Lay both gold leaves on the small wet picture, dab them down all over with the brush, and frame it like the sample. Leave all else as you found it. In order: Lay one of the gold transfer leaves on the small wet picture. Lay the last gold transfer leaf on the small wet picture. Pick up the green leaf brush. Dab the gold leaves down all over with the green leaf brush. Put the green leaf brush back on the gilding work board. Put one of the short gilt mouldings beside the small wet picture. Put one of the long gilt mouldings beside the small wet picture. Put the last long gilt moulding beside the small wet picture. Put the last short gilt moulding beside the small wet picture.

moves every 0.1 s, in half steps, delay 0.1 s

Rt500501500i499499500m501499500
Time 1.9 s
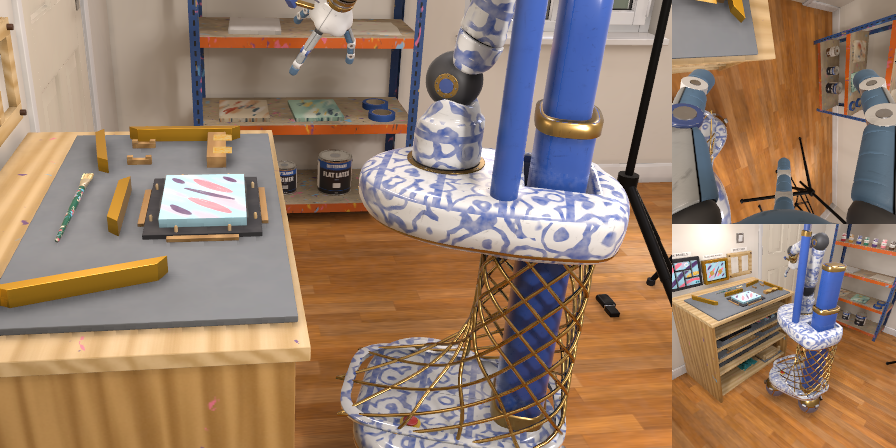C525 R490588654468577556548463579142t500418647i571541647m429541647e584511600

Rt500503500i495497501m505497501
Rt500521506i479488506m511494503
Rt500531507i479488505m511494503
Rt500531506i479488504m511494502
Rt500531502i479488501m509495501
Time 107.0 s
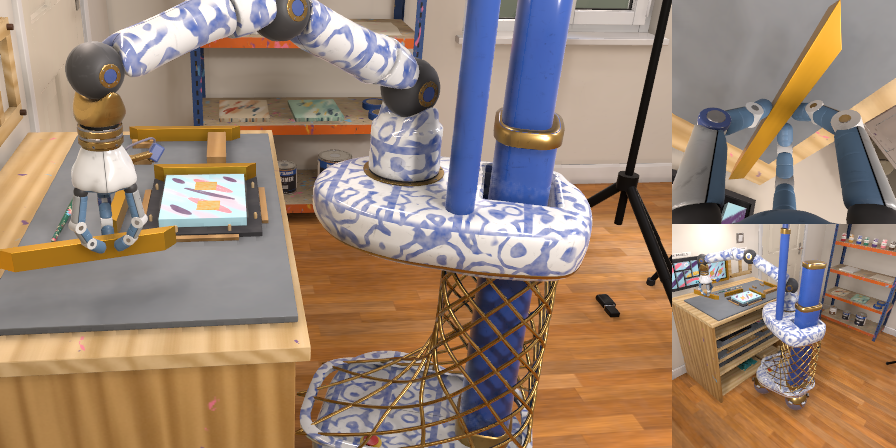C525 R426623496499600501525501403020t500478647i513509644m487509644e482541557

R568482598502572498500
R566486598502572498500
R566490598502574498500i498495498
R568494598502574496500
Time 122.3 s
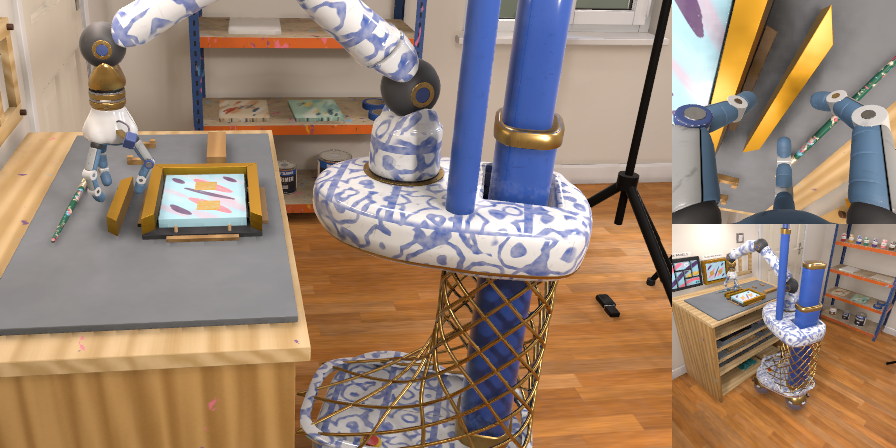C525 R406633556500600500401500489058t500463647i532518647m467519647e477535575

R500526500t500512500i489494500m510494500
R502518502t500512500i489494500m510494500
Rt500510500i490495500m510494500
R500498500t500504498i495497498m505497498
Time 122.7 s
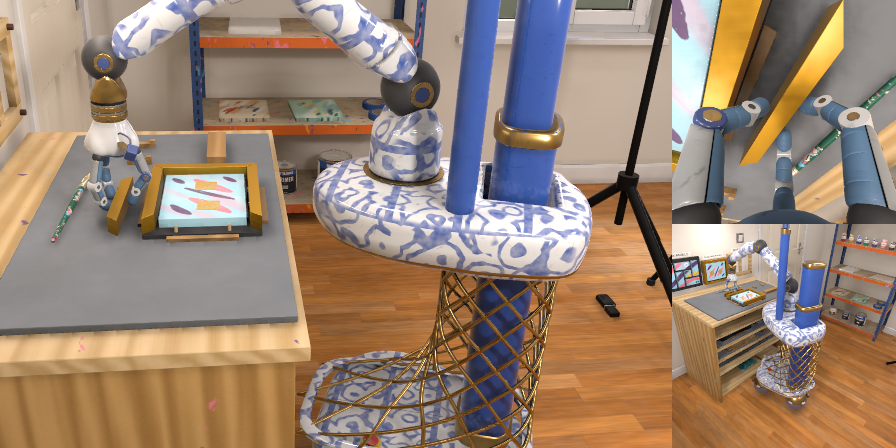C525 R406637556500600500401500489030t500478647i520512647m479512647e476536575

Rt500506497i492495496m508495496
Rt500509496i490493495m510494495
Ri492494496m508495497
Ri495495498m504495498
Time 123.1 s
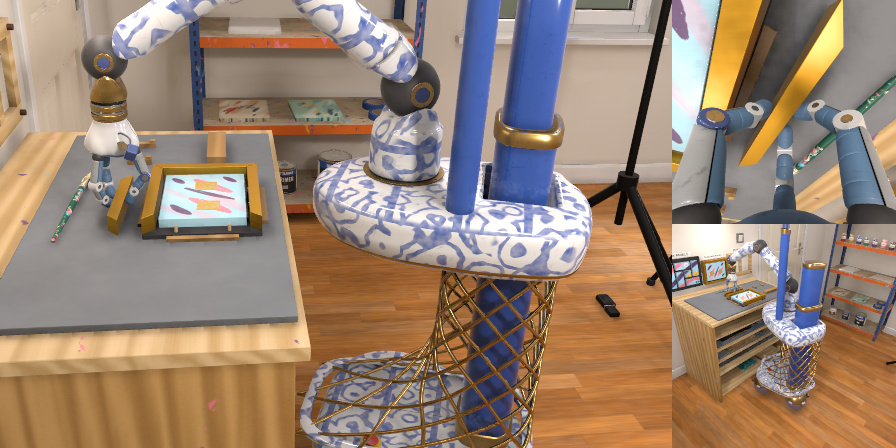C525 R406636556500600500401500489020t500478646i513510644m487510644e476536575

Rt500509496i498495498m501495499
hold
R500500500i499494498m500494499
hold
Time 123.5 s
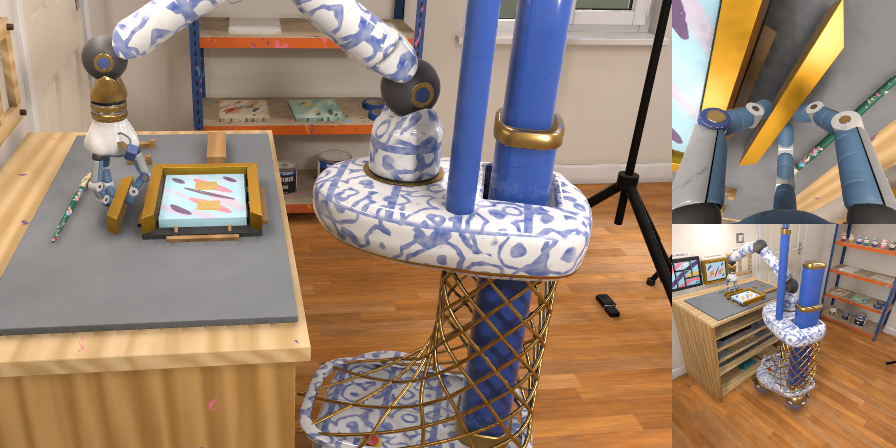C525 R406636556500600500401500489020t500479646i513510644m487510644e476536575

R500496500
R500480500t500508497i496495498m504496498
R502462500
R508446497500506500500
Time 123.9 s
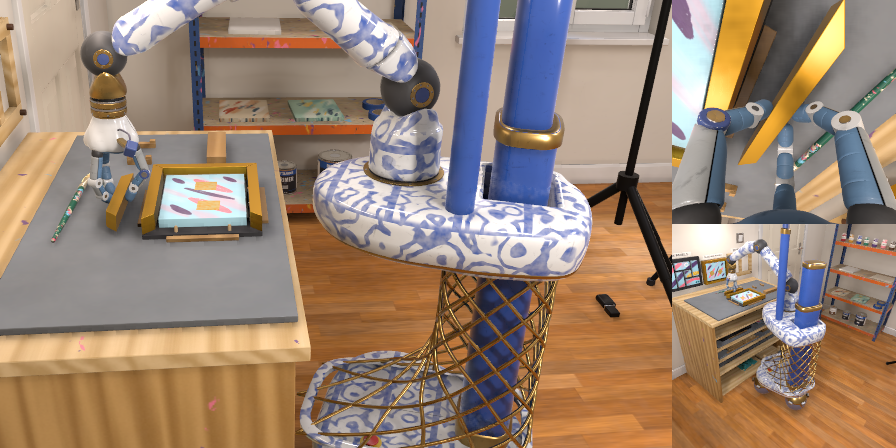C525 R406632556500600500401500489019t500478646i512510644m487510644e477535575

R517438492500518500500
R540450478500542498500
R563470466498566496500
R576482460498580496500
